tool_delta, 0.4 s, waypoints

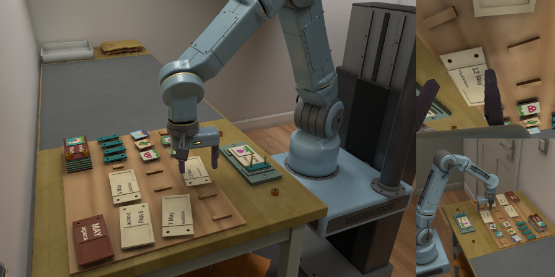R -57 418 682, 0 100 0, -97 0 -26, 65. Camera 1247, 0 45 89, 100 1 0

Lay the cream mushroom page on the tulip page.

R501504502500500500500
